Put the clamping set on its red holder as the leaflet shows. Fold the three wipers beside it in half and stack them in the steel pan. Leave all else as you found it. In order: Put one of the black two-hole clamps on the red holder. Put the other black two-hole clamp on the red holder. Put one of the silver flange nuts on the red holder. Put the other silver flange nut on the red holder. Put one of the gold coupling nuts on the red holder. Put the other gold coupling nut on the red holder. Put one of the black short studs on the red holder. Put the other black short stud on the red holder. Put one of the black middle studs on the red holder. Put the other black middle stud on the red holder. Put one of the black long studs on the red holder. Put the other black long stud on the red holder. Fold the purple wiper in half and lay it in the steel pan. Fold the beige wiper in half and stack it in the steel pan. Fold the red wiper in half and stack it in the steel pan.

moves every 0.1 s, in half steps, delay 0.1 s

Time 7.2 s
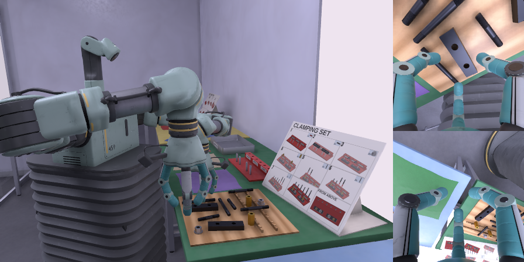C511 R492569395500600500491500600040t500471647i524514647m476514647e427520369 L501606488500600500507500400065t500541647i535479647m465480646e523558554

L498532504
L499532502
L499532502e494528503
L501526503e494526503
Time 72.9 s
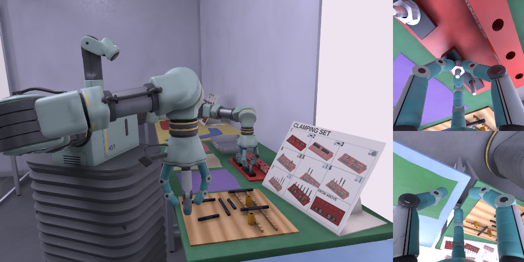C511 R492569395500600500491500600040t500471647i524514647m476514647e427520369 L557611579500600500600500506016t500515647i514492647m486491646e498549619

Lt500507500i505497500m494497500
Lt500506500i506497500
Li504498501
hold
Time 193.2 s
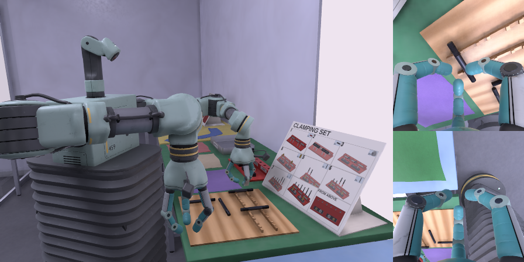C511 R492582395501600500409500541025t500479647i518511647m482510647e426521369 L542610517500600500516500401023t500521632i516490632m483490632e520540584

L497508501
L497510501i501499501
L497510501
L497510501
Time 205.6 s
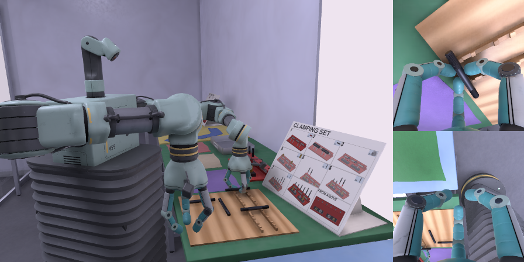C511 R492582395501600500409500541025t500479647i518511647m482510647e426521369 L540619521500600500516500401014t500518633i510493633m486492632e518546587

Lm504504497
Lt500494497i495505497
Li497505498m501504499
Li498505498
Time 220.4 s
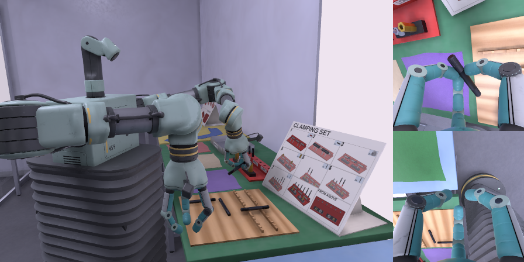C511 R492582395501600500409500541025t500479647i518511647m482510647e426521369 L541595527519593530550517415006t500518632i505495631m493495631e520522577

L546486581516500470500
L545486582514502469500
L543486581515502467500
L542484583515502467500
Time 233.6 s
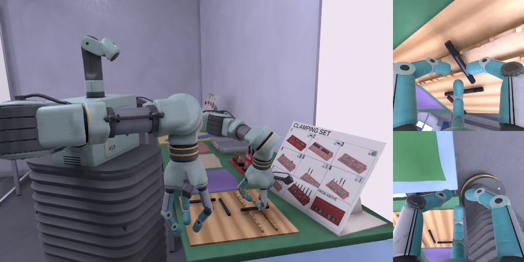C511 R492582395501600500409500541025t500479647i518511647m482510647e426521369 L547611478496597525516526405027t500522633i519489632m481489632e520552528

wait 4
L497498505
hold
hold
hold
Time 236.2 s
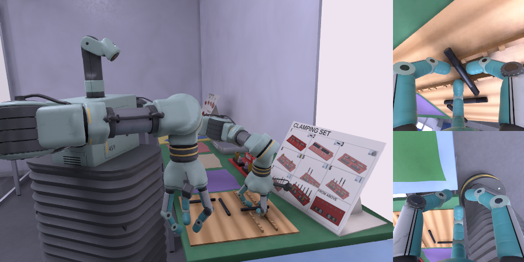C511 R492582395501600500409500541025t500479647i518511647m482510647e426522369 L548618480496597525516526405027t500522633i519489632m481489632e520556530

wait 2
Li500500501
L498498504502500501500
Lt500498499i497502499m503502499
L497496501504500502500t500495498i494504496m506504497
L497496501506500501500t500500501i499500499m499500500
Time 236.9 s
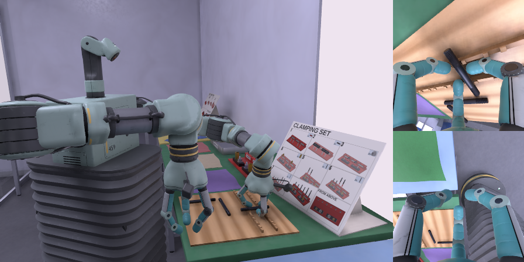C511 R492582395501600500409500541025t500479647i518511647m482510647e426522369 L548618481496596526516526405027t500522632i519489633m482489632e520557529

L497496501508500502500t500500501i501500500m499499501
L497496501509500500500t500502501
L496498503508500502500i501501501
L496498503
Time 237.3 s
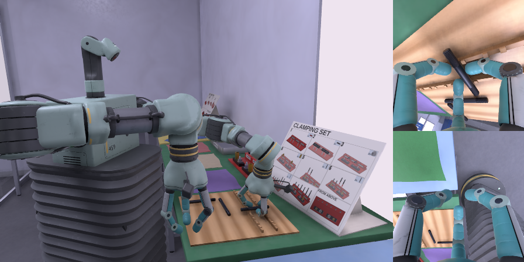C511 R492582395501600500409500541025t500479647i518511647m482510647e426522369 L548618480495595530515530406024t500520633i518489632m483490632e519556526

hold
hold
hold
Lt500495500i495503500m504503500
hold
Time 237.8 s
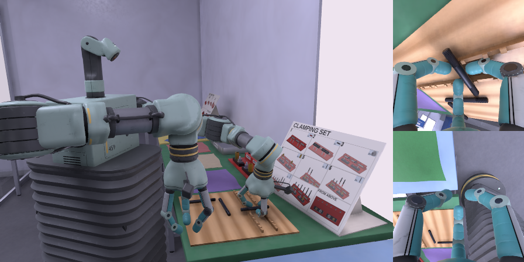C511 R492582395501600500409500541025t500479647i518511647m482510647e426522369 L547618481494594532515533407025t500521633i518489633m483489632e518556524

Lt500495500
Lt500501500i495504499m504503500
Li494504499m504503500
Li494505499m499500500
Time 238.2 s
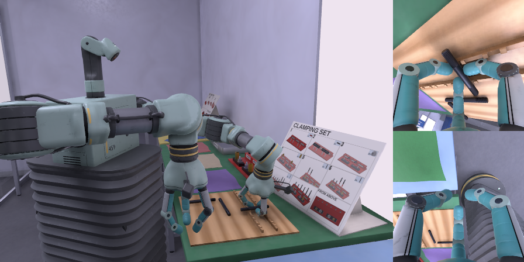C511 R492582395501600500409500541025t500479647i518511647m482510647e426522369 L547618481494594532515533407018t500517633i515490634m486492633e518556524

Li495505499
Li495504499m498499500
Li495504499
Li498503499
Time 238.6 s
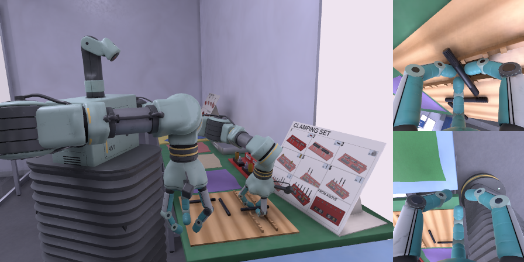C511 R492582395501600500409500541025t500479647i518511647m482510647e426522369 L547618481494595532515533407014t500519633i509493633m486492633e518556524

Lt500496498i498503497m503502498
Lt500494497i497504496m506503497
Lt500496498i499503497m503502498
Li499503498
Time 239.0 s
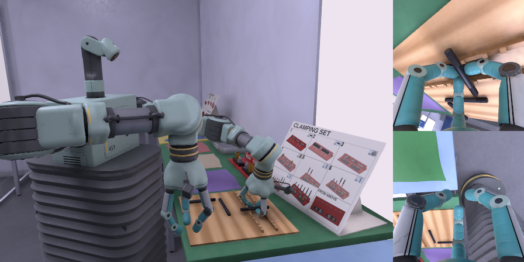C511 R492582395501600500409500541025t500479647i518511647m482510647e426522369 L547618480494595532515533407011t500518633i506495632m488493632e518556524

Lt500496498i498503498
Li497504497m501502499
hold
L498496504
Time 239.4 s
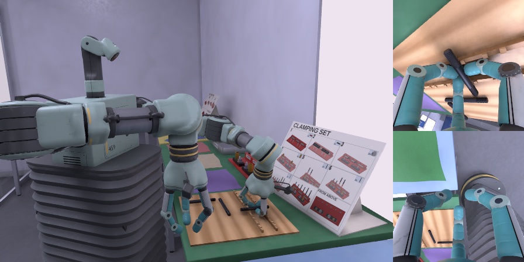C511 R492582395501600500409500541025t500479647i518511647m482510647e426522369 L547618480494595532515533407010t500518632i506494632m489493631e518556524

Li498504498
hold
hold
Lt500495497i497505497m501502499
Lm502503499
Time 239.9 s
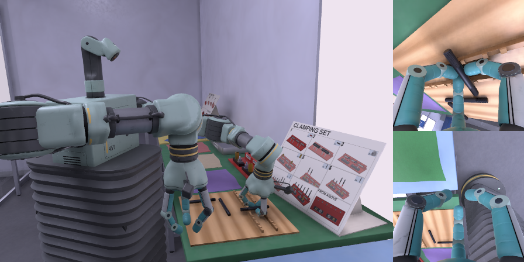C511 R492582395501600500409500541025t500479647i518511647m482510647e426521369 L547618481494594532515533407009t500518633i506494632m490494631e518556524

hold
Li498506497
hold
Lt500494497
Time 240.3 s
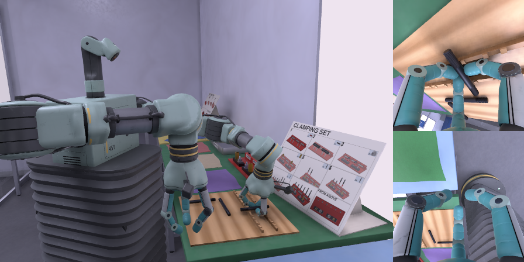C511 R492582395501600500409500541025t500479647i518511647m482510647e426522369 L547618481494595532515533407008t500518632i506495632m490494631e518556524

hold
hold
L498494504
L498492504
L498488504
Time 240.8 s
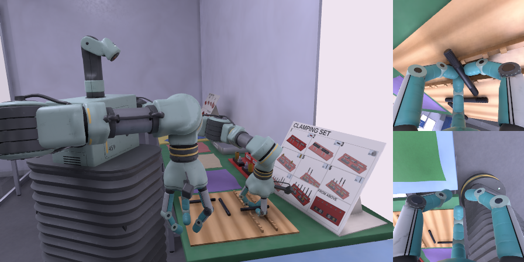C511 R492582395501600500409500541025t500479647i518511647m482510647e426522369 L547618481494594532515533407008t500518632i506495632m490494631e518556524

L496486503
L496484503
L496484503t500494496m500503499
L498484504
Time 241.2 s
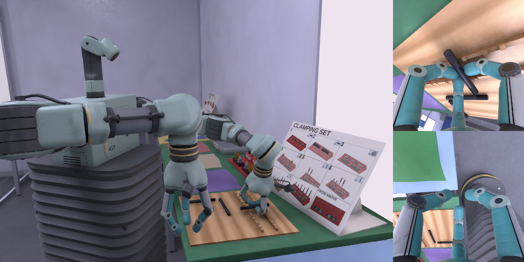C511 R492582395501600500409500541025t500479647i518511647m482510647e426522369 L547616481494595532515533407008t500518632i506495632m490494631e518555525

L498486504
L498488504
L498490504
Lt500493496i497507497m501503498
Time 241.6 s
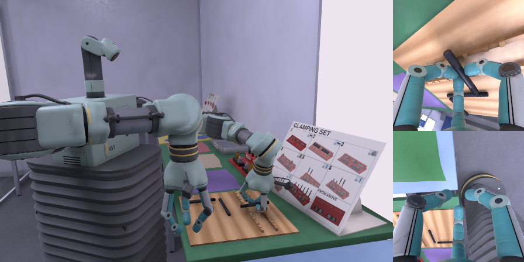C511 R492582395501600500409500541025t500479647i518511647m482510647e426522369 L547614481494595532515533407008t500518632i506495632m490494631e519553525

Lt500492495i496507496m502504497
Li496508495m503504497
hold
Lm502504498
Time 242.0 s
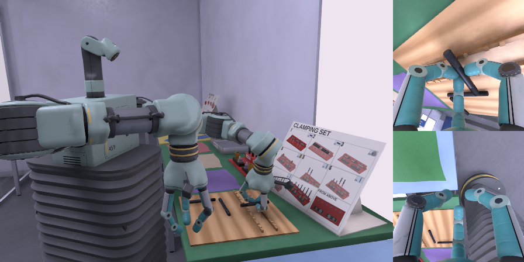C511 R492582395501600500409500541025t500479647i518511647m482510647e426522369 L547614481494594532515533407008t500518632i506495632m490495630e519553525

hold
hold
L495484502
L490468502
L486446502
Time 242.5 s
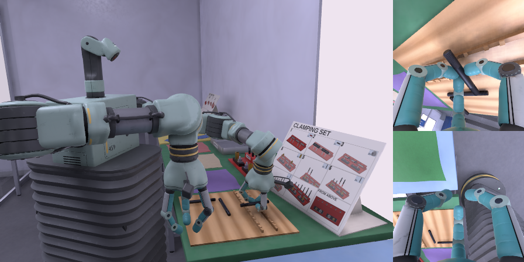C511 R492582395501600500409500541025t500479647i518511647m482510647e426522369 L547613481494594532515533407008t500518632i505495632m490495630e519553525

L484432505499500497500
L485426519499502493500
L488428539500502487500
L497446562500502478500
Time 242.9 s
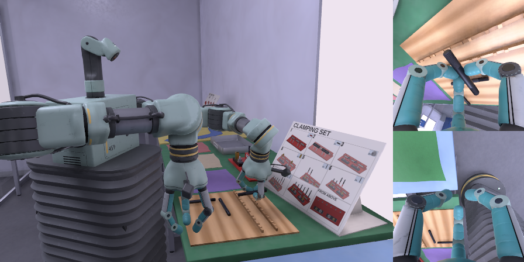C511 R492582395501600500409500541025t500479647i518511647m482510647e426521369 L545602482497595532515532407008t500518632i505495632m490495630e521546528

L506464578501502473500
L513480588501502469500i497508496m501504499
L516484590501502469500
L518486591502504467500
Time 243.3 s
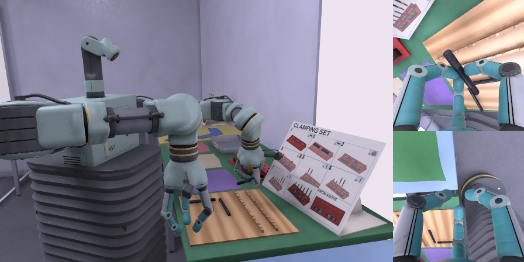C511 R492582395501600500409500541025t500479647i518511647m482510647e426522369 L546597493510594532519530406008t500518632i505495632m490495631e524539543

L519486589502504467500
L519486589502504467500
L521486590502502467500
L521488590502502467500
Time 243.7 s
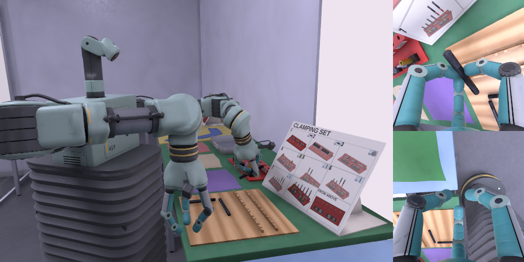C511 R492582395501600500409500541025t500479647i518511647m482510647e426522369 L550595508530590532522526406008t500518632i505495632m490495631e525538559

L521488588502502467500
L521488588502504467500
L524488587502504467500
L526488588502504467500e476534585
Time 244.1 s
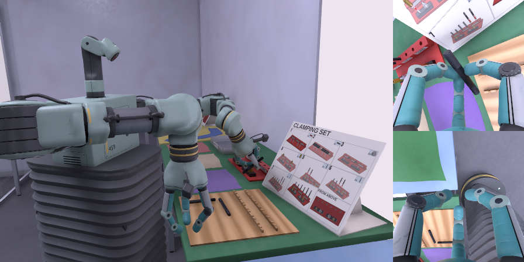C511 R492582395501600500409500541025t500479647i518511647m482510647e426522369 L555593524549581532526522406008t500518632i505495632m490495631e523538574

L526488588502502467500
L527488586500502466500
L527488586500502466500
L527490586502504467500
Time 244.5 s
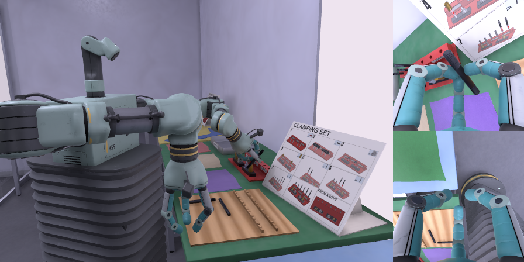C511 R492582395501600500409500541025t500479647i518511647m482510647e426521369 L560591539565569532528517405008t500518632i505495632m490495631e518544589

L527488586502504467500
L527490586502504467500
L528488585500504466500
L528488585502504467500
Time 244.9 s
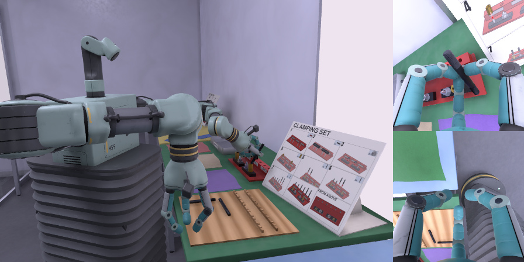C511 R492582395501600500409500541025t500479647i518511647m482510647e426521369 L566589554578555531529512405008t500518632i505495632m490495631e510549604

L528488585502504467500
L527488586502504467500
L525488585500504466500m500504499
L524488587501504464500
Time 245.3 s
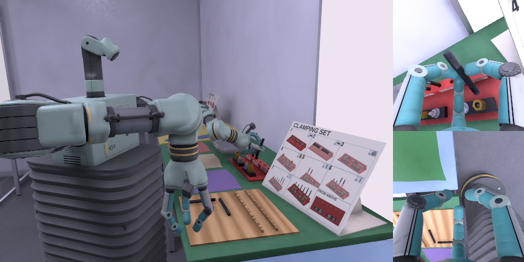C511 R492582395501600500409500541025t500479647i518511647m482510647e426521369 L571587569587539529529507404008t500518632i505495632m490495631e500551616

L522488586501504464500
L522490586501504464500
L522496584502504467500
L517514563500504475500
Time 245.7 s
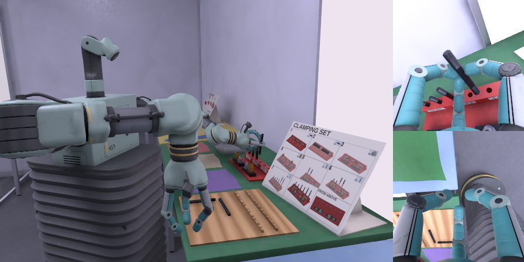C511 R492582396501600500409500541025t500479647i518511647m482510647e426521369 L576585584594520527528502404008t500518632i505495632m490495631e490550626

L508532540499502484500
L502538517
L500532504
L498516499501500498500
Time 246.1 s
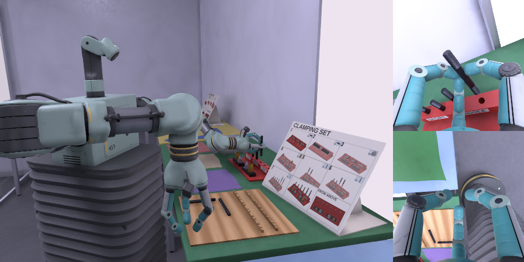C511 R492582396500600500409500541025t500479647i518511647m482510647e426521369 L578591591596512526527499404008t500518632i505495632m490495631e487552628

hold
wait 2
L498498499
hold
L498500499
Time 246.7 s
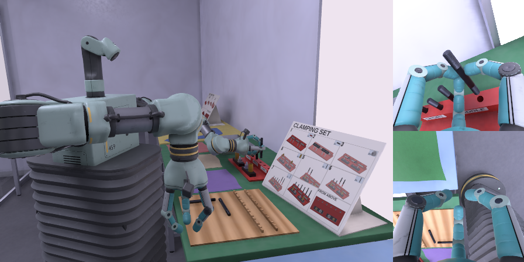C511 R492582396500600500409500541025t500479647i518511647m482510647e426521369 L578592591596511526527499404008t500518632i505495632m490495631e487553628

L497502501499498502500
L497506501
L496508500
L496510500501498503500
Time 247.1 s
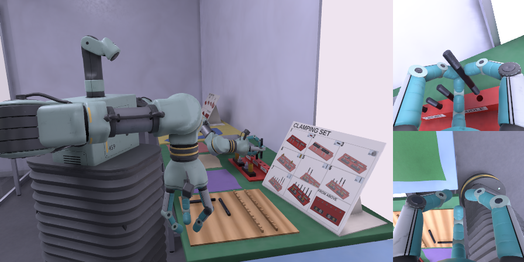C511 R492582396500600500409500541025t500479647i518511647m482510647e426521369 L578593591596511527527499404008t500518632i505495632m490495631e487553627

L496510500501496503500
L497510501501496503500
L497510501501496503500
L497508501
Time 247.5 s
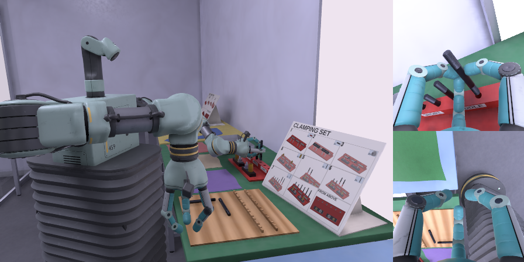C511 R492582396500600500409500541025t500479647i518511647m482510647e426521369 L577595591595513529529500404008t500518632i505495632m490495631e488554626

L496504500
L496500498
hold
hold
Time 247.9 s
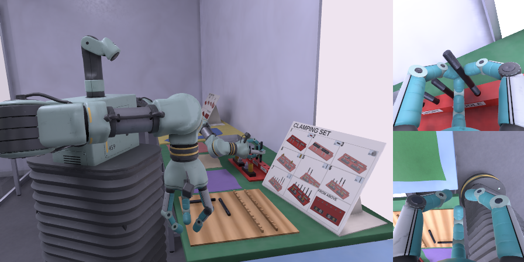C511 R492582396500600500409500541025t500479647i518511647m482510647e426521369 L577597591594514530530500405008t500518632i505495632m490495631e489555626

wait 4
L497496496
hold
hold
hold
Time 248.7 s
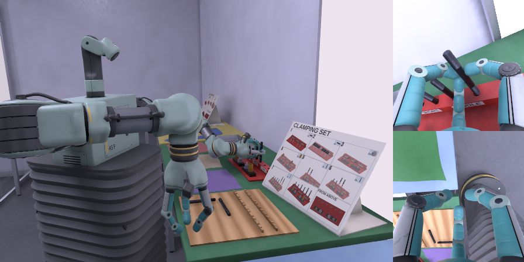C511 R492582396500600500409500541025t500479647i518511647m482510647e426521369 L577597590594514530530500405008t500518632i505495632m490495631e489555626

hold
L497498501
hold
L499498502
L499498502
L499500502
L497502501
L497502501
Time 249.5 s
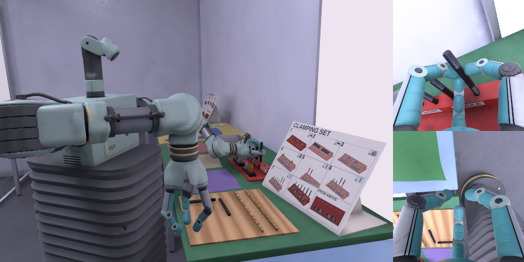C511 R492582396500600500409500541025t500479647i518511647m482510647e426521369 L577598591594514530530501405008t500518632i505495632m490495631e489555626

L497502501
L498502499
L498502499
L498502499
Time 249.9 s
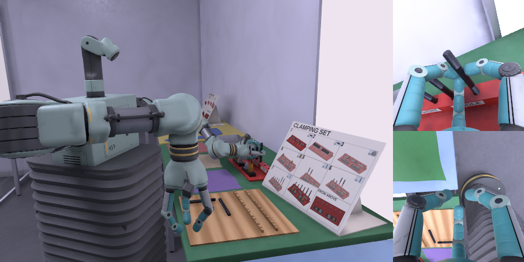C511 R492582396500600500409500541025t500479647i518511647m482510647e426521369 L577598591594514530530501405008t500518632i505495632m490495631e489555626

L497502501
L497502501
L498502499
L498502499
